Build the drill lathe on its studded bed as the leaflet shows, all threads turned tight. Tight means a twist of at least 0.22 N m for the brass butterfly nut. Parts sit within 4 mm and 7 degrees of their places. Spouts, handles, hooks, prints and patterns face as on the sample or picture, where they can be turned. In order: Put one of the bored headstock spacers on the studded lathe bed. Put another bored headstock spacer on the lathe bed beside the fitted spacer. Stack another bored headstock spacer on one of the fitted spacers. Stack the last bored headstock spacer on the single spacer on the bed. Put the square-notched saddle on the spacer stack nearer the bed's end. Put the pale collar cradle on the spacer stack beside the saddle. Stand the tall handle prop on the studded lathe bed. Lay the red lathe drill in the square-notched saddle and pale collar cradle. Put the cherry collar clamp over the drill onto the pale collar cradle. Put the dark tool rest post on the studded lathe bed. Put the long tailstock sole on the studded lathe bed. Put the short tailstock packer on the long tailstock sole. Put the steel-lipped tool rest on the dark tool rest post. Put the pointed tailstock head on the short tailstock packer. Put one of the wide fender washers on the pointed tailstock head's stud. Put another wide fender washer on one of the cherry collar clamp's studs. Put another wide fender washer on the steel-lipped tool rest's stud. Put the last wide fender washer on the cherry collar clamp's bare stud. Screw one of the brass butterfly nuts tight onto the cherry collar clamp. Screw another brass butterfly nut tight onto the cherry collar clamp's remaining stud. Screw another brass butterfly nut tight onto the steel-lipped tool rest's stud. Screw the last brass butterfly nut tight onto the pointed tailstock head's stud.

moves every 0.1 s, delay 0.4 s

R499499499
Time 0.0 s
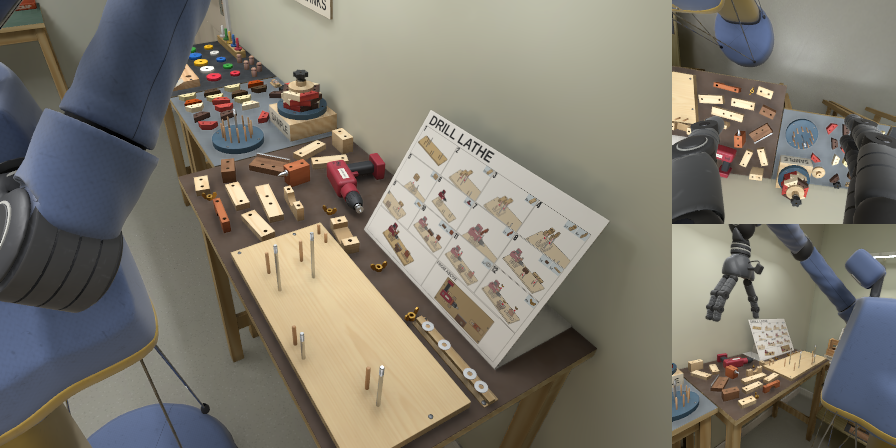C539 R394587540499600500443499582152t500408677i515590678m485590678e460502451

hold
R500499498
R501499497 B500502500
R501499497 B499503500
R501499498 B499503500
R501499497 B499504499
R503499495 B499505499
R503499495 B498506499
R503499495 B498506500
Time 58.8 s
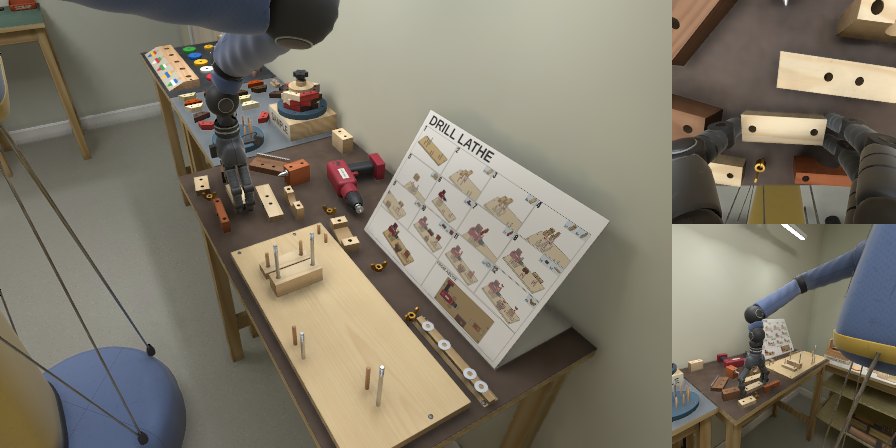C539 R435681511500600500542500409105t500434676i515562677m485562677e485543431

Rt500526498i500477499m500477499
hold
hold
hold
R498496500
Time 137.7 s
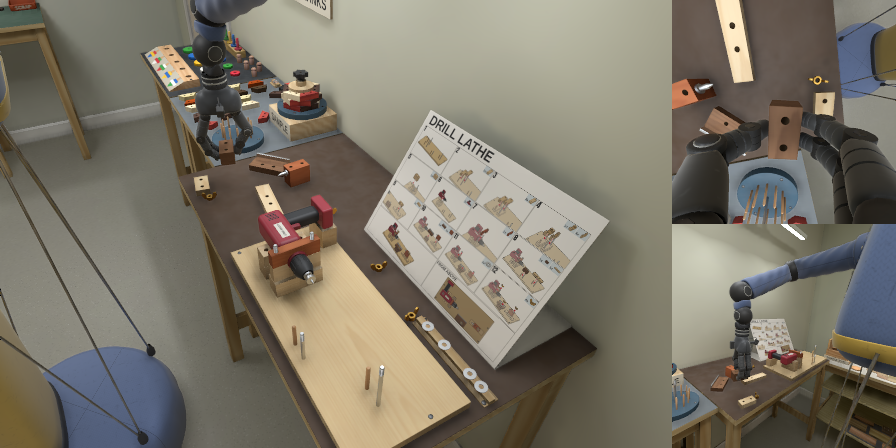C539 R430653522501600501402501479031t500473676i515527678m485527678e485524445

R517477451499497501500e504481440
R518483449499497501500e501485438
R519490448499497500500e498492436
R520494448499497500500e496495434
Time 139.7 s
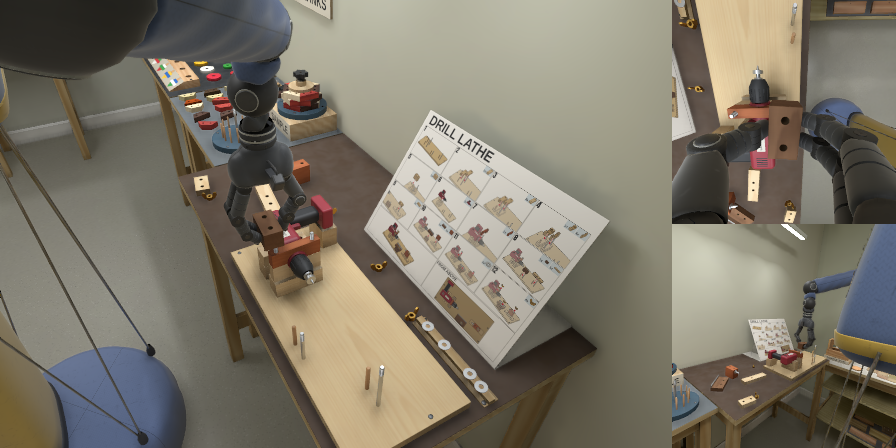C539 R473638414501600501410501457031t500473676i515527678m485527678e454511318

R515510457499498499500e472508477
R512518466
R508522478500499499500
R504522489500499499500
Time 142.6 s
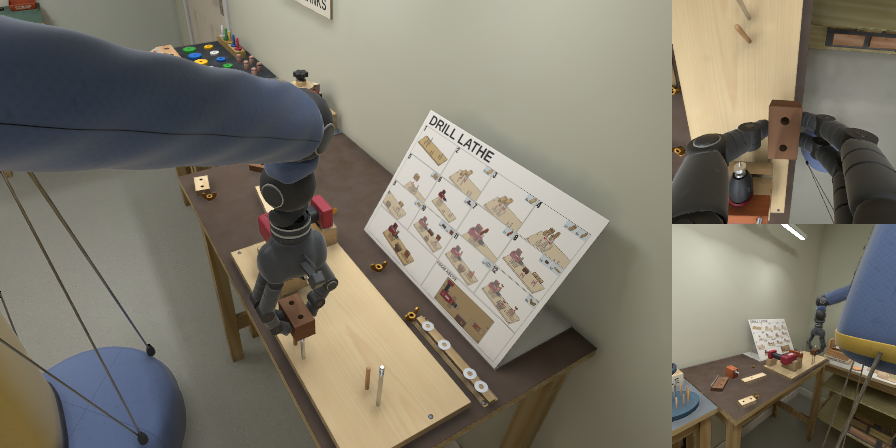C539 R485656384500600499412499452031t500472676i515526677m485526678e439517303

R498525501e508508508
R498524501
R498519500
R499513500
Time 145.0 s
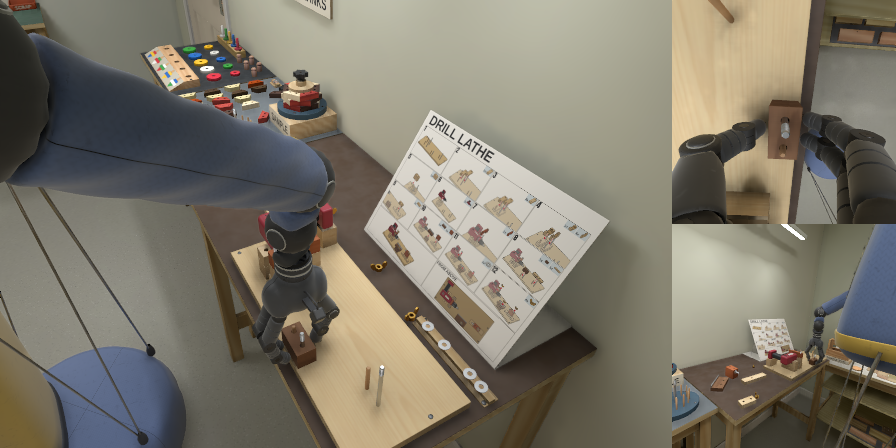C539 R485675384500600499412499452046t500465676i515534678m485534678e445521309

R495452515
R493453526500501500500
R491458538
R489465546499501501500
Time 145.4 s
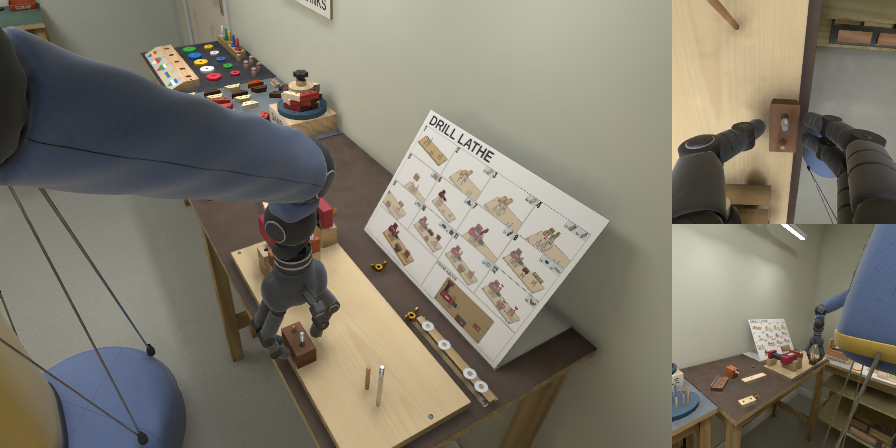C539 R484664385500600499412500452050t500463676i515535678m485535678e441519305

R488474552499502501500
R487482555e535493534
R485491556500501500500e537493541
R485495556500502500500e536497543
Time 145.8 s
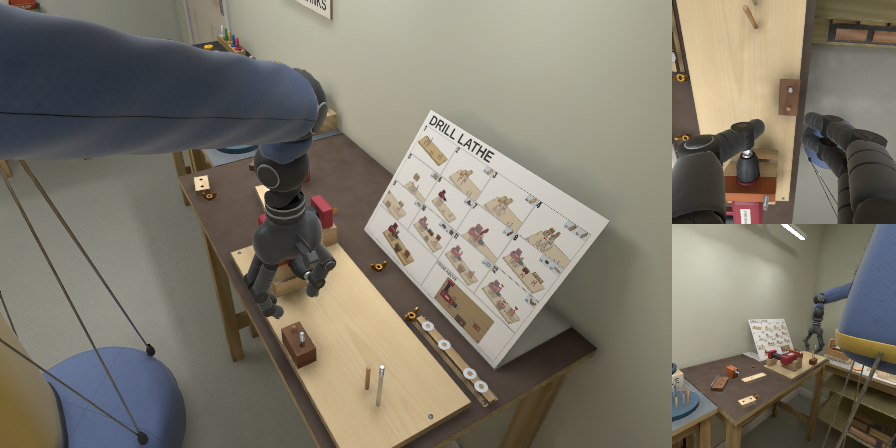C539 R482648396501600499412501453050t500463676i515536678m485536678e445517308

R484498555e534501543
R485498555501502500500e532499545
R485499556
R486498556500502500500
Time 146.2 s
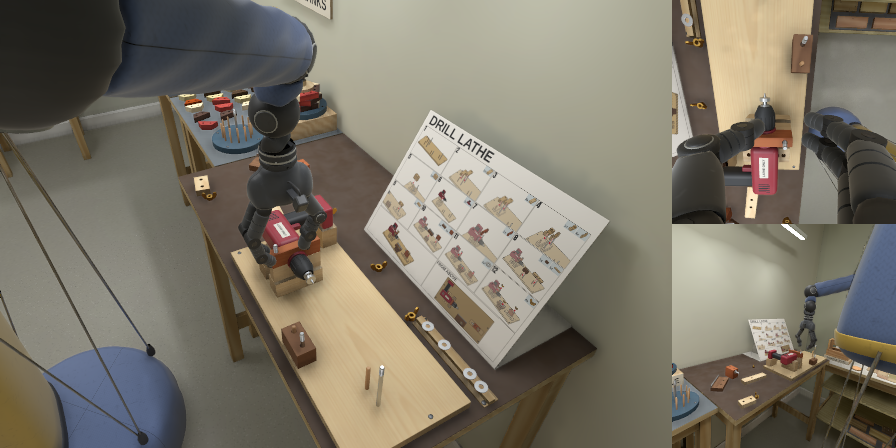C539 R476642422501600499410500456050t500463676i515536678m485536678e460515325

R486498556
R486499556501502500500
R485499556e520503554
R485499555501501500500e518502554
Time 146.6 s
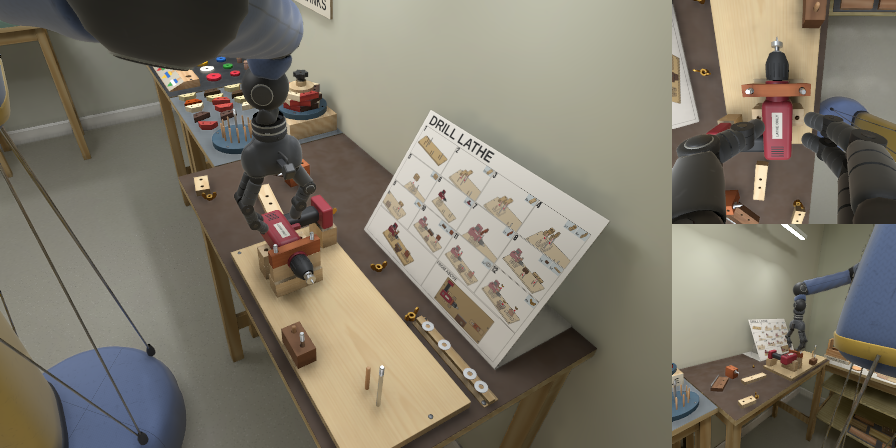C539 R470642445501600499409500458050t500463676i515536678m485536678e474515347

R486498556501502500500e515503556
R486501555e513506555
R486509554501502499500e510509556
R486520550
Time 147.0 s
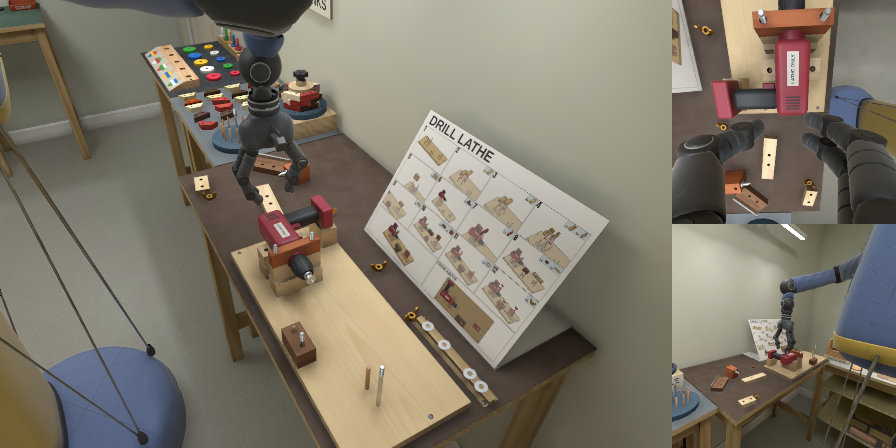C539 R466642466500600499408500460050t500463676i515536678m485536678e484516372

R489528545501501500500
R490538537501501500500
R492542526
R494541516
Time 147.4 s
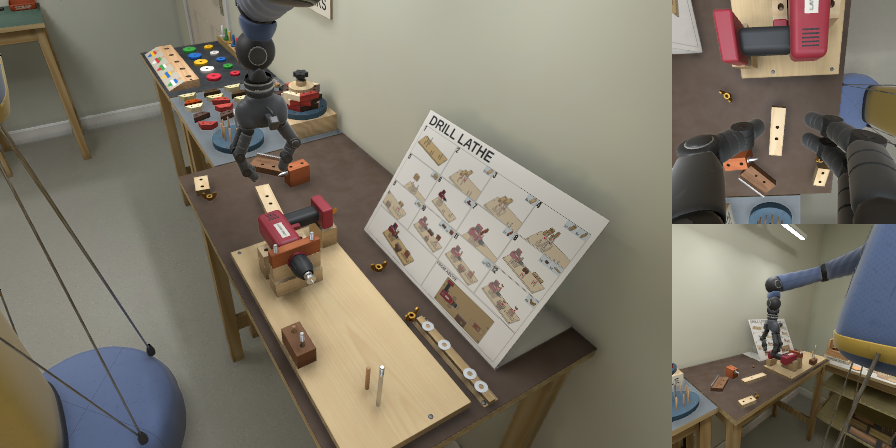C539 R460645489501600500407501463050t500463676i515536678m485536678e488519397

R497535507e497522510
R498528502
R499518500
R499510499
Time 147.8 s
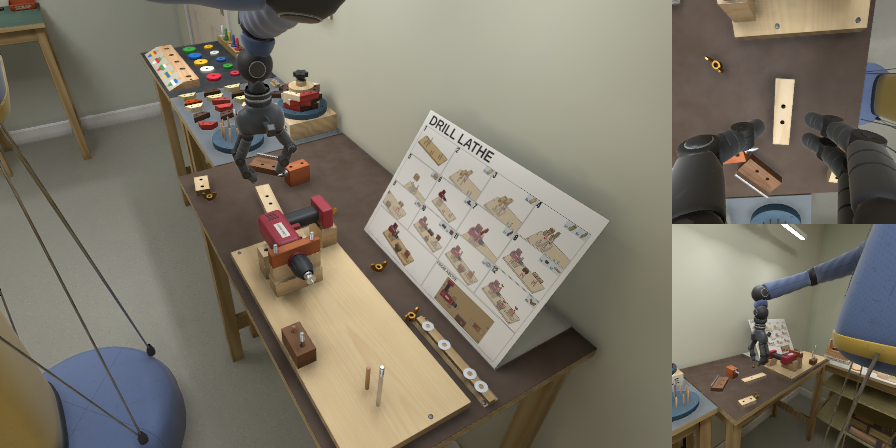C539 R457661503500600500407500464050t500463676i515536678m485536678e488532411

R499503500
hold
hold
R498499500
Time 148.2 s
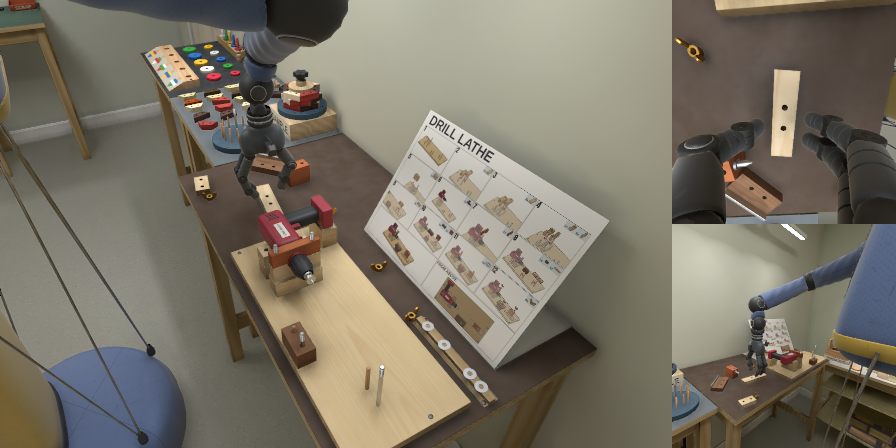C539 R457672504501600500407501463050t500463676i515536678m485536678e487537413

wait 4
R499502500
R499506500
R499513500
R499517500500501500500
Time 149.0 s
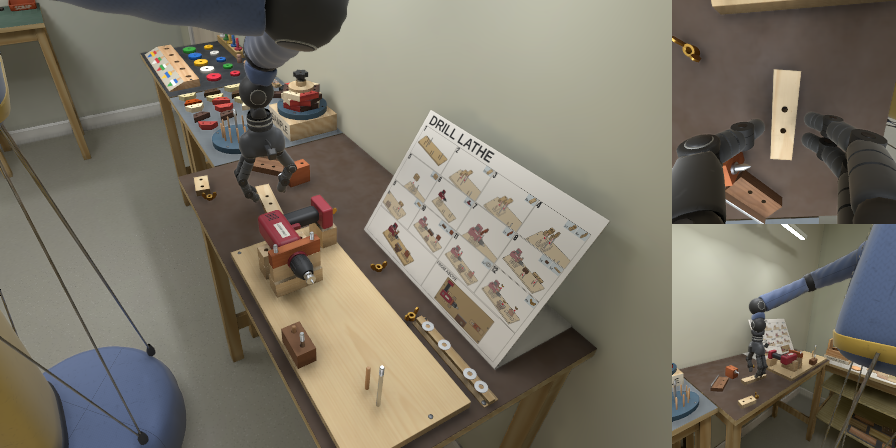C539 R457673504501600501407501463050t500463676i515536678m485536678e487537413

R499516499
R499510500
R499504501
R498501500
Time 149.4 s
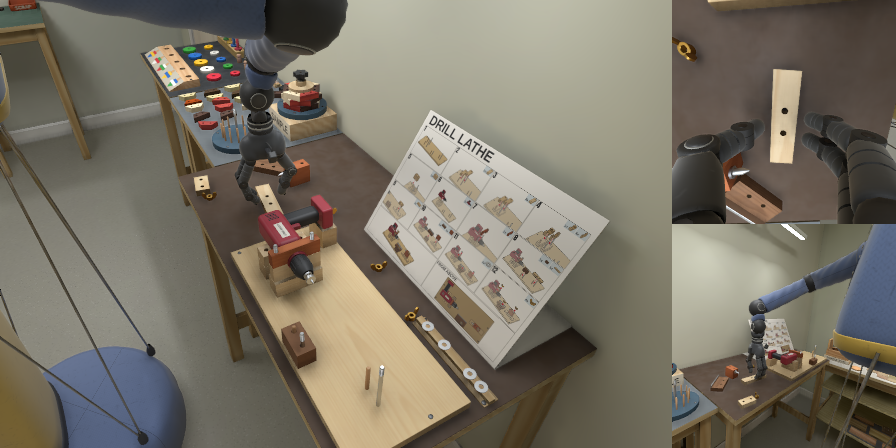C539 R457677504501600501407501464050t500463676i515536678m485536678e487541413

hold
Rt500504500i500497500m500496500
Rt500512500i500489500m500489500
Rm500489500
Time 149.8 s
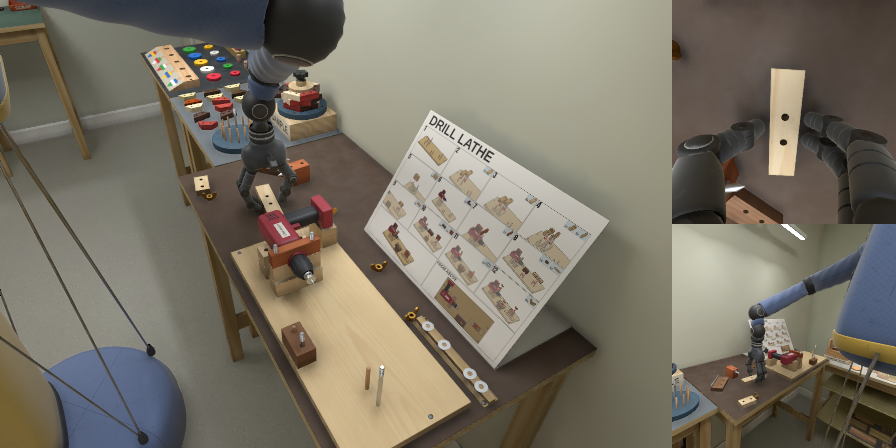C539 R457681504500600501407500464050t500463676i515535678m485535678e486542414

Rt500510500i500489500m500489500
Rt500507498i500496499m500496499
Rt500516494i500490496m500490496
Rt500523490i500485494m500484494
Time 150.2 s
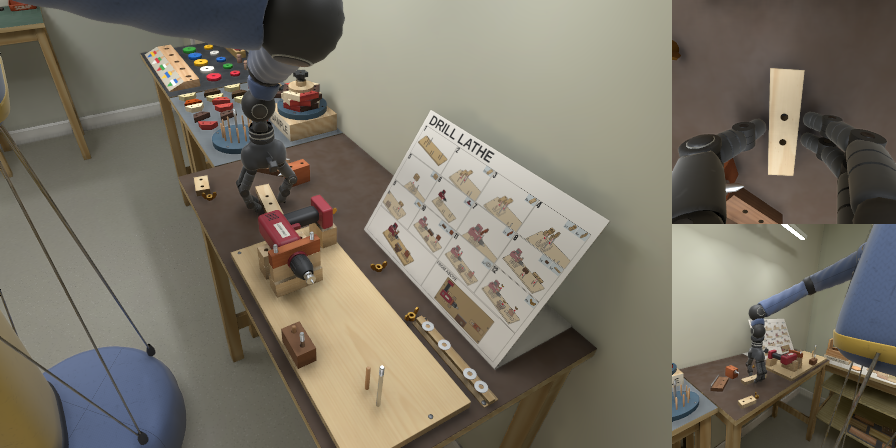C539 R457681504500600501407501464035t500471677i515528678m485528678e486542413

hold
Rt500522492i500482495m500482495
R499500500
hold
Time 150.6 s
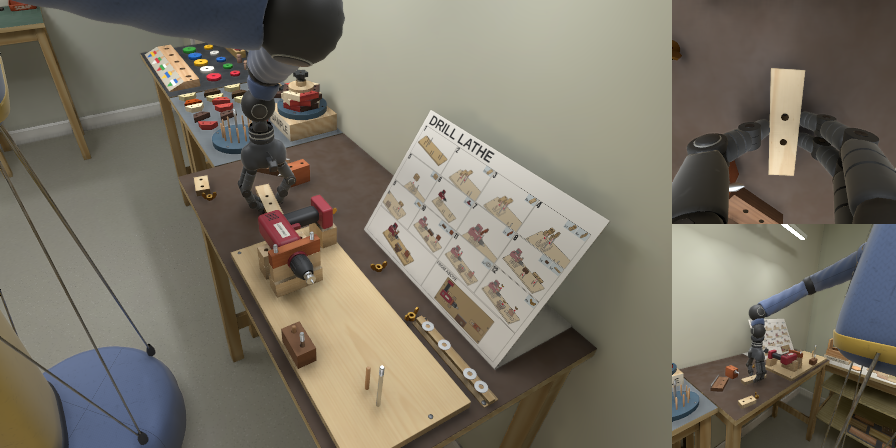C539 R457681504500600501407501464032t500473676i515527677m485527677e486543413

R499499500
R499495500
R499489500
R499477500e503484498
R498466500e504478496
R499460499
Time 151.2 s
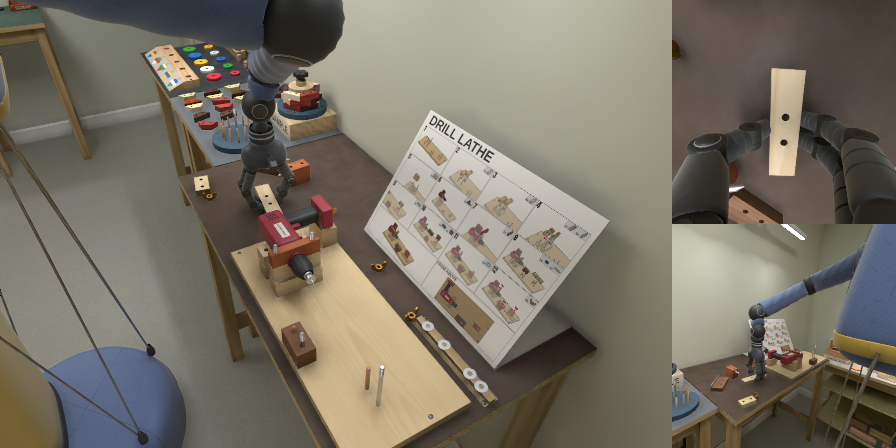C539 R457680504500600501407501464031t500473676i515527678m485527678e486542413

R500460496499500500500
R505460486
R510460476499499500500
R513463465
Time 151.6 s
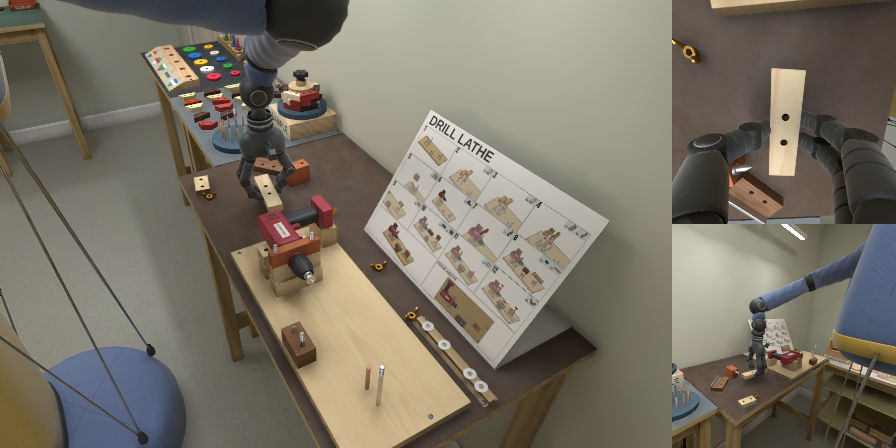C539 R457669503501600501407501464031t500473676i515527678m485527678e488534411

R515465459500499500500e497474451
R517467456500499500500
R518468455499498500500
R519472454
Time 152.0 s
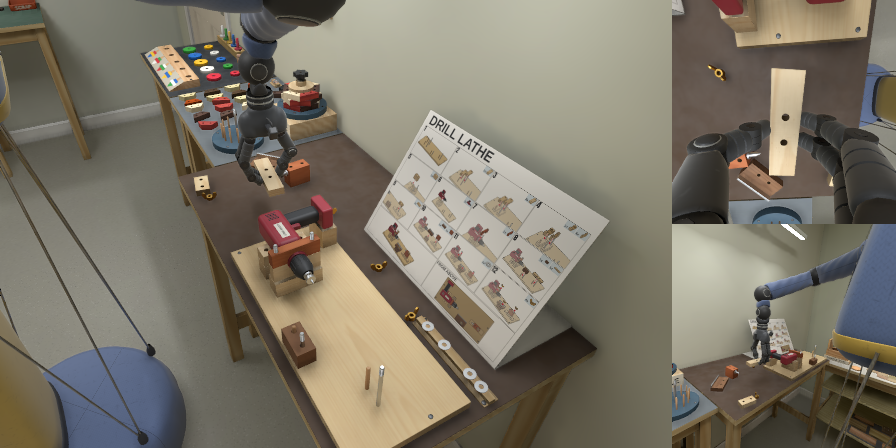C539 R461653494501600501407501463031t500473676i515527678m485527678e488524399

R519477453499499500500e486486443
R520485450499499500500e483491443
R520491449499498500500e480495443
R520496448e478497445
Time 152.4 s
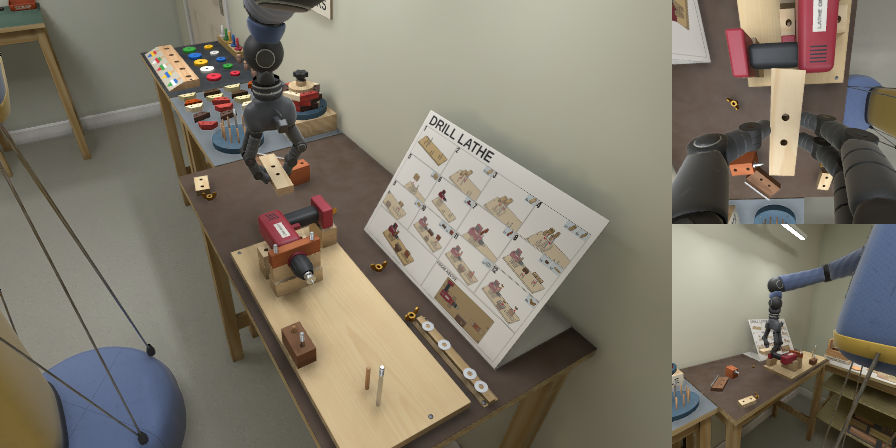C539 R469640475501600501408501461031t500473676i515527678m485527678e485515376

R521498448500499500500e475499446
R521498449500499500500e474500449
R520499448499498500500e474502454
R521497448e473500457
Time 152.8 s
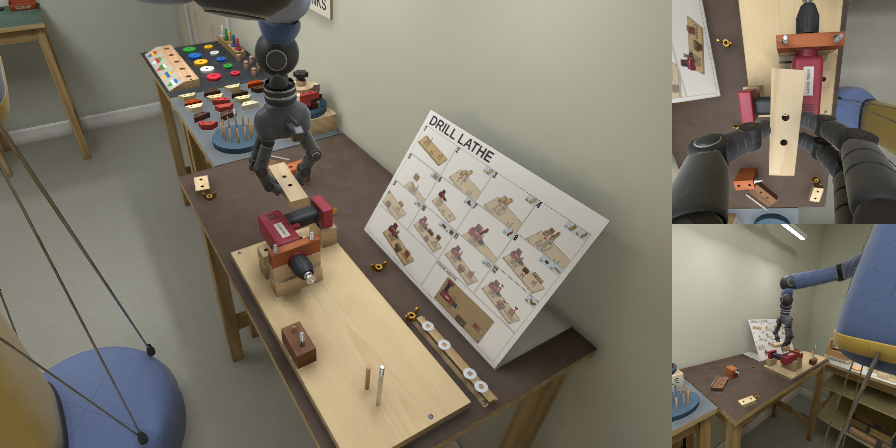C539 R478636453501600500409501460031t500473676i515527678m485527678e477512353

R521499448
R521499449500499499500
R521498448500498499500
R520498448
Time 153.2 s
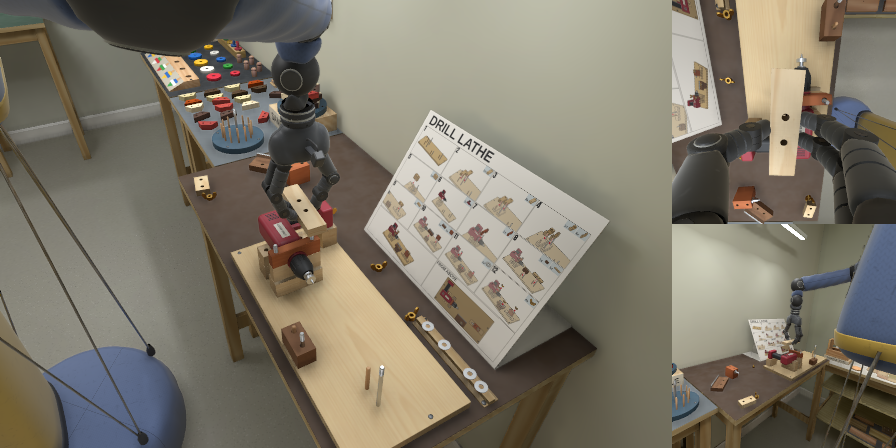C539 R487636431500600500409500458031t500473676i515527678m485527678e466512333

R520498448499499500500
R521499449499499500500
R521498449500498500500
R521498448
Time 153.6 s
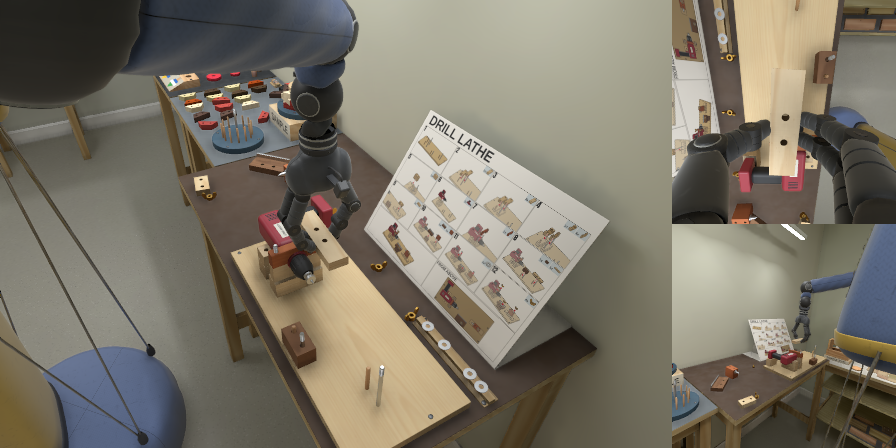C539 R497636409501600501410501456031t500473676i515527678m485527678e453514317

R520499448499499499500
R520500449499499499500
R519502452
R516507459500499499500
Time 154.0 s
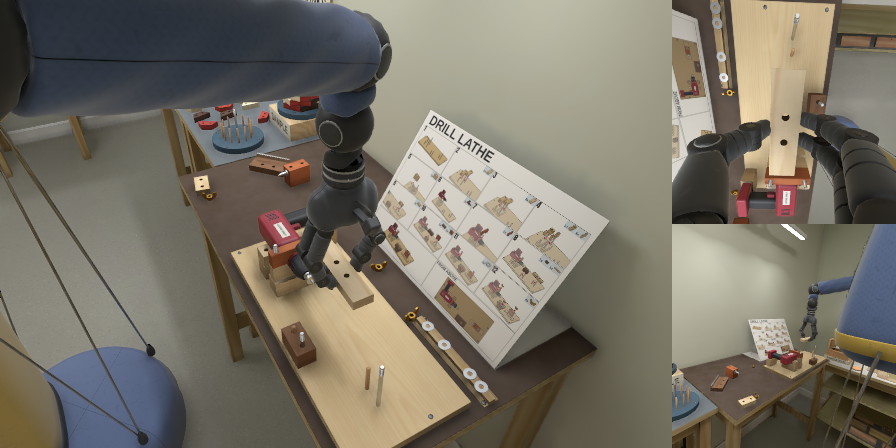C539 R506636387500600501411500454031t500473676i515527678m485527678e443515306

R512512469
R507514481499499499500
R504514491
R500512497
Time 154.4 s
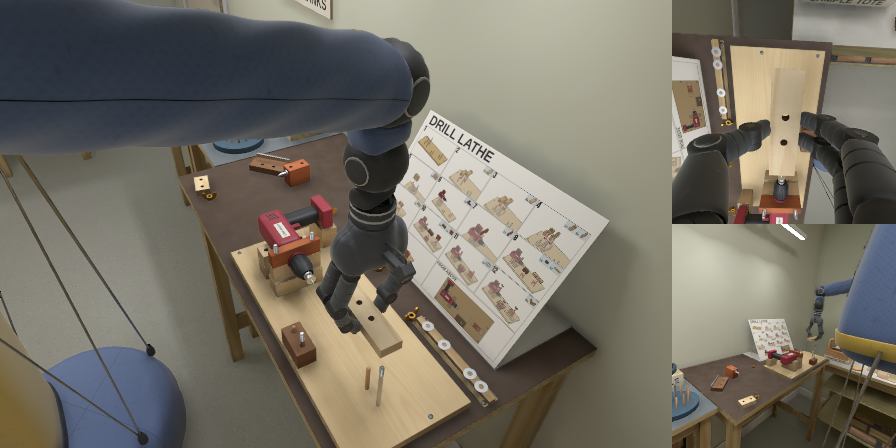C539 R515639365500600501412501452031t500473676i515527678m485527678e436516300

R498509499
R498505500
R498502500
hold
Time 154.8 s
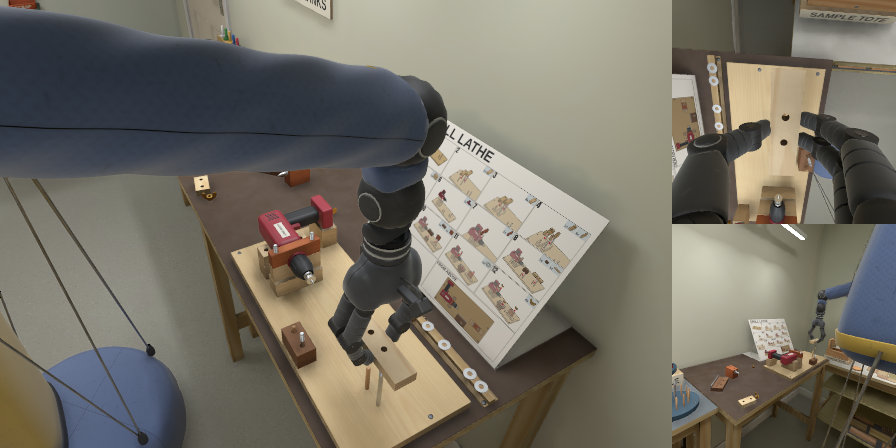C539 R517645361501600500412501452031t500473676i515527678m485527678e436516301

Rt500521492i500482494m500481494
R499498501
hold
hold
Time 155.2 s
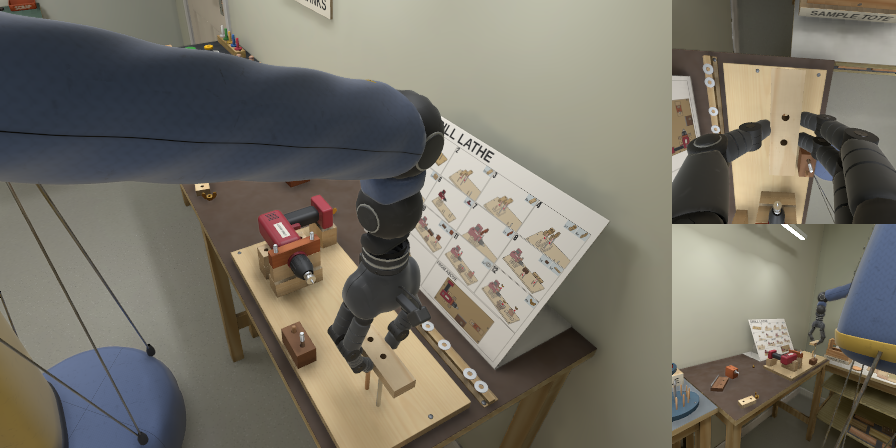C539 R517647361501600500412501452031t500473676i515527678m485527678e436517301

hold
R498499501
R499500502499501501500
R499502502499501502500
R499503502499501502500
R499505501
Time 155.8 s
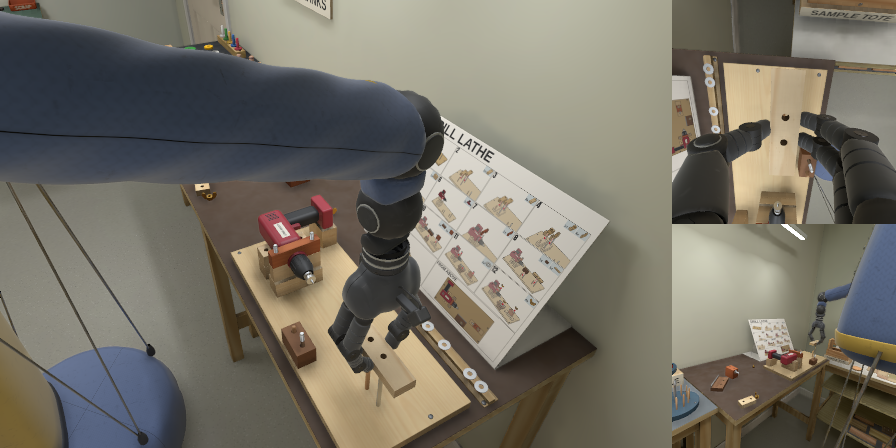C539 R517647361501600500412501452031t500473676i515527678m485527678e437517301

R499506501
R498508500
R498511500
R498517500
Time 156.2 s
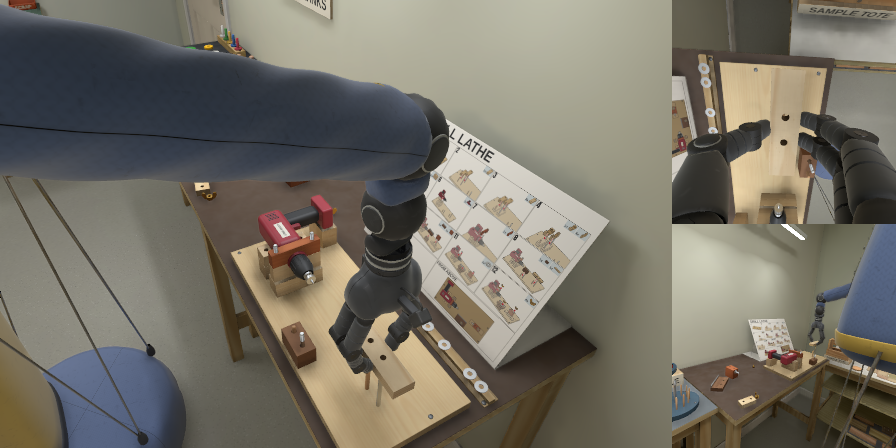C539 R517649361498600499412498453031t500473676i515527678m485527678e439517303

R498523501
R499526501
R499527500
R498526500
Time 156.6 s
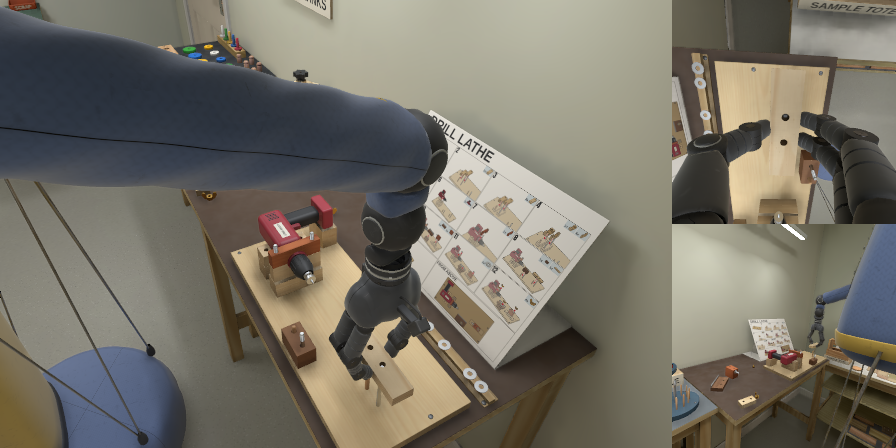C539 R517655361498600499412498453031t500473676i515527678m485527678e441518305

R498525500
R498523501
R498520501
R498513501
